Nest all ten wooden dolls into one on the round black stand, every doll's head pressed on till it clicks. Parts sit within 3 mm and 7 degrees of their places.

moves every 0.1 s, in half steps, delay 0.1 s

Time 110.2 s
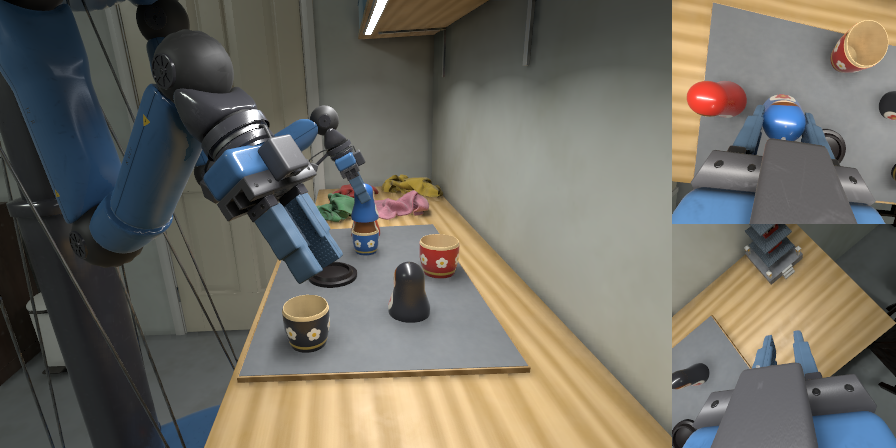C518 R495540336550581470449500414028e413544386 L515573510542591499499500400054e415545503

L500526500
hold
L498502500
hold
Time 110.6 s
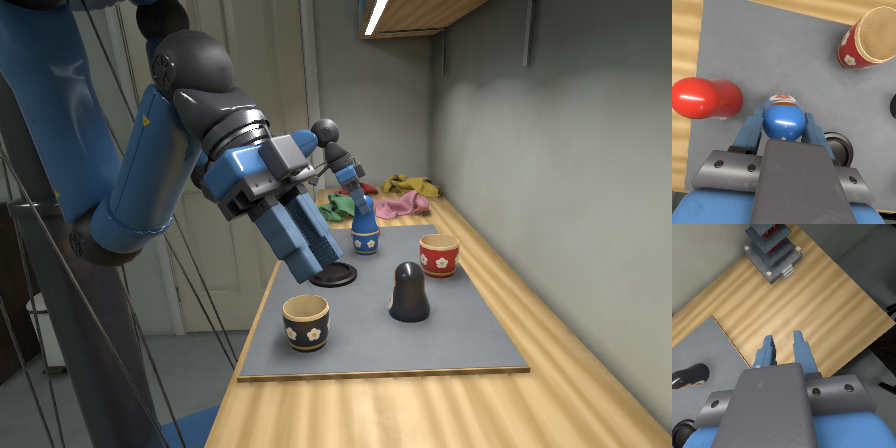C518 R495540336550581470449500414028e413544386 L515577510542591499499500400054e414545503

hold
hold
hold
L502498500
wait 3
L498510500
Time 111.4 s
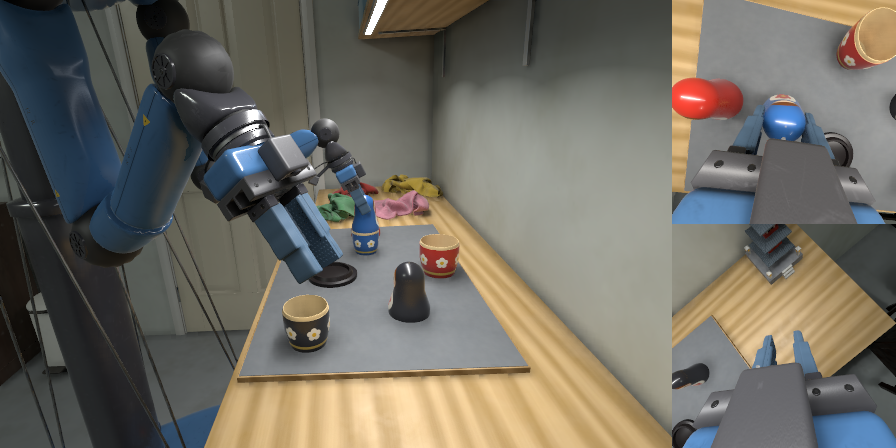C518 R495540336550581470449500414028e413544386 L516577510543591499499500400054e414545503

L498520500
L500524500
L498526500500500502500
L498526500
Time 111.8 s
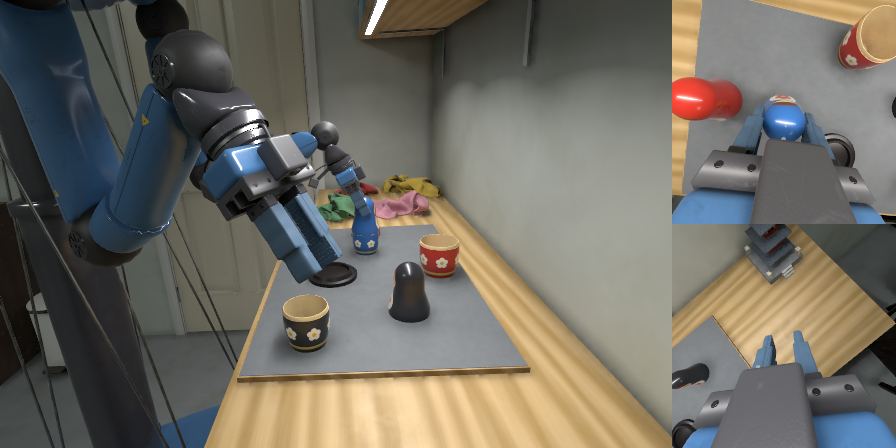C518 R494540336550581470449500414028e413544386 L516579510543590500499500400054e413545503

hold
L500526500
hold
hold
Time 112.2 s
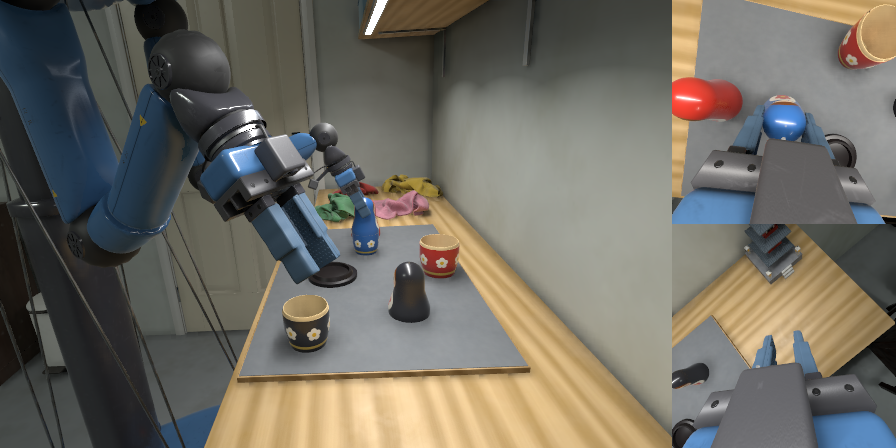C518 R494540336550581470449500414028e413544386 L516580510544590500498500400054e413545503

hold
L498508498
L498490496
L497462484
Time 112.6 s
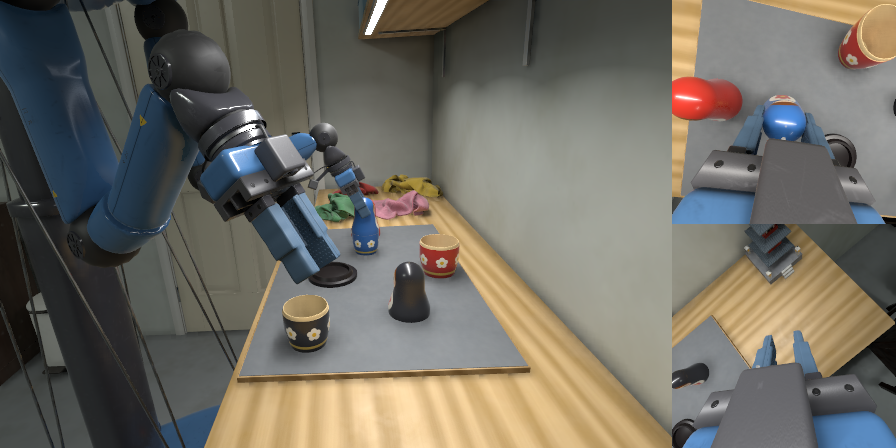C518 R494540336550581470449500414028e413544386 L515579509543590500499500400054e413545503

L492438465500502500500
L476444434500510500500
L466460404500518498500
L463472385500528498500
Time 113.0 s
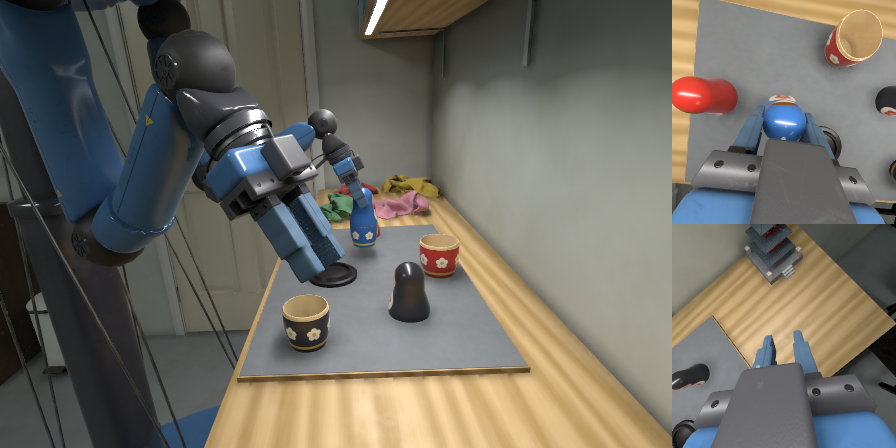C518 R495540337550581470449500414028e414544386 L512569499542591498494500400054e412545501

L464476377498536500500
L464480377498544500500
L461480379500550500500
L461480383500552500500
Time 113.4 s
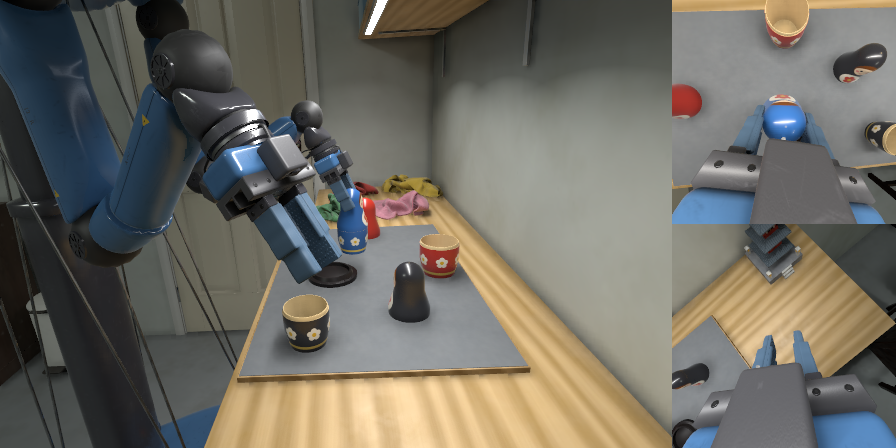C518 R495540336550581470449500414028e413544386 L505565476541590488471500404054e410545500

L461480383498554500500
L461480381498554500500
L462478379498552500500
L460478377498548500500
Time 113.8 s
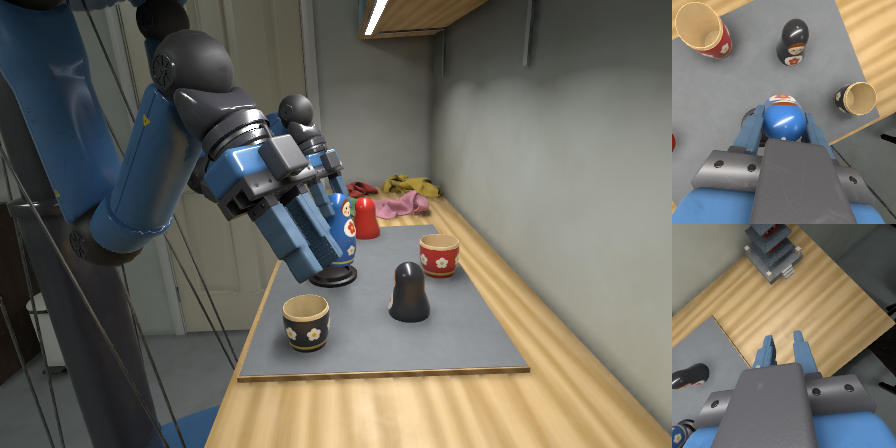C518 R495540336550581470449500414028e413544386 L495560447532591472433500426054e415545495

L460478377498542500500
L460482379498532500500
L463488387500522500500
L470496406500514500500
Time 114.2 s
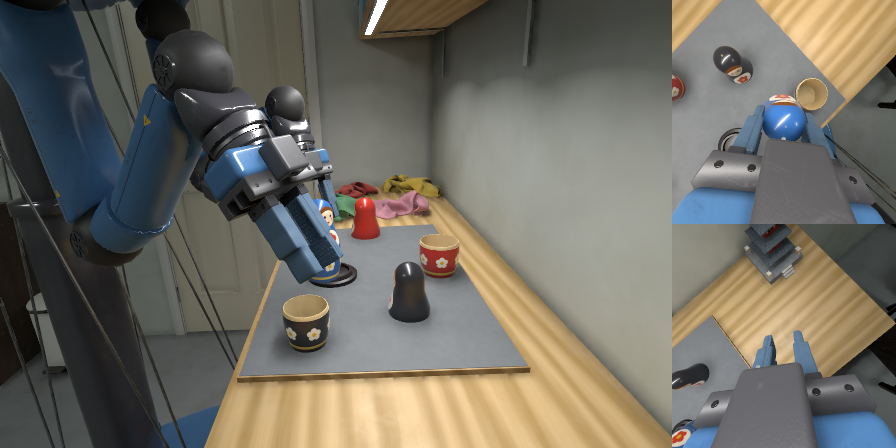C518 R495540336550581470449500414028e413544386 L487557421523590464415500447054e420542485

L475500424
L483502449
L490500469
L495500484
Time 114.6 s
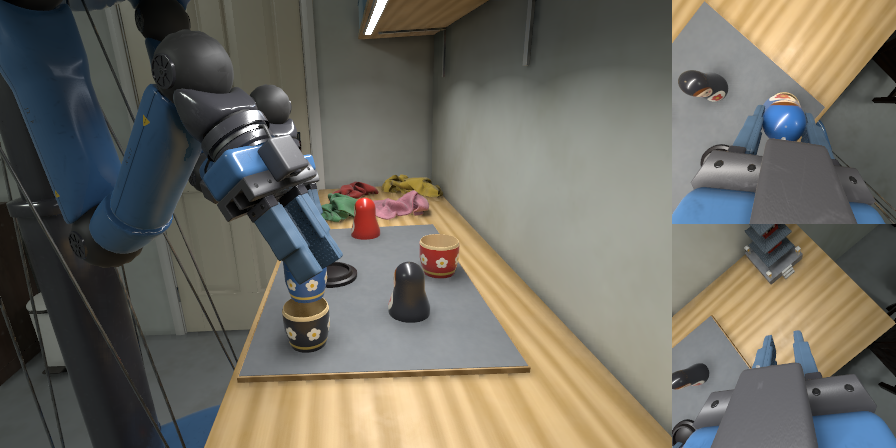C518 R495540336550581470449500414028e413544386 L482557406521591463413500451054e422541480

L499500492
hold
hold
hold
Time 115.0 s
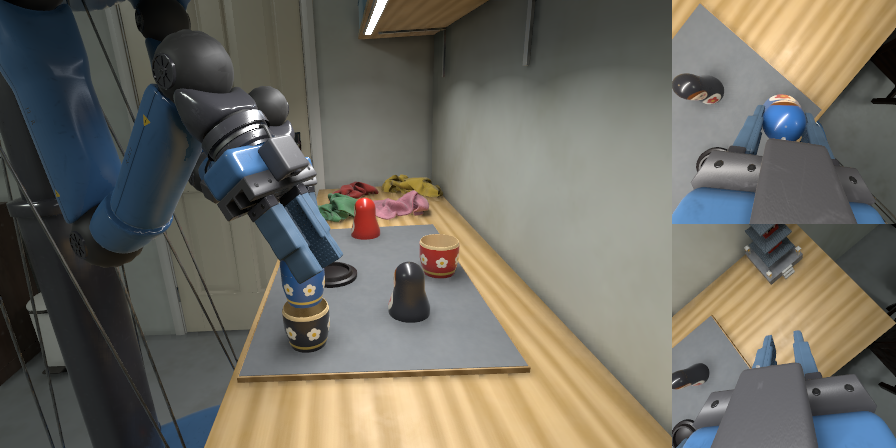C518 R495540336550581470449500414028e413544386 L482557404521590463413500451054e422541479

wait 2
L498514500
L498532500
L498554502
L500570502
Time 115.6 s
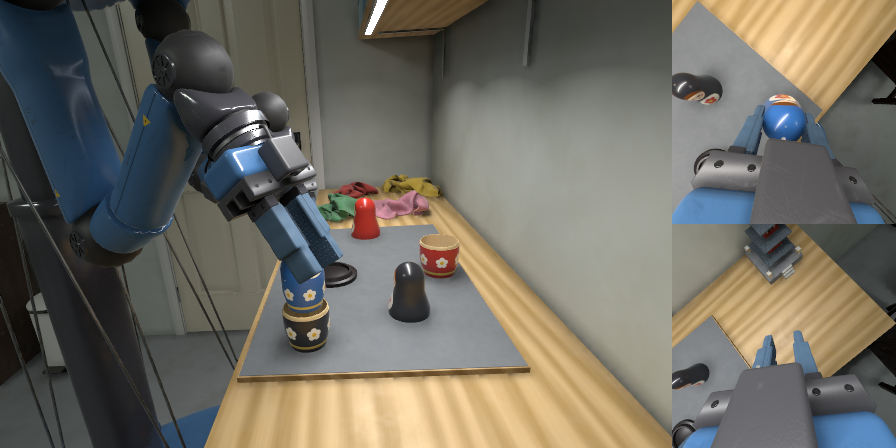C518 R495540336550581470449500414028e413544386 L481561404521590463413500451054e421541480

L500568502
L498554502
L498538502
L498524500
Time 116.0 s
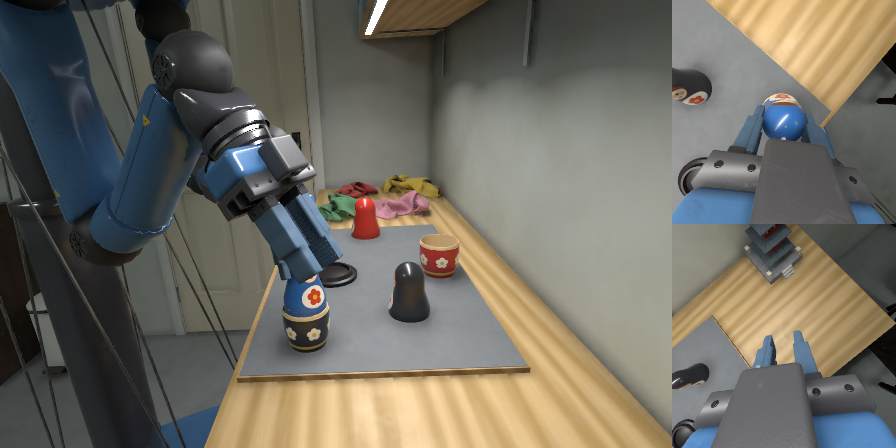C518 R495540336550581470449500414028e413544386 L481575404521590463413500451054e418543484

L500510500
L500504500500500500513
hold
hold
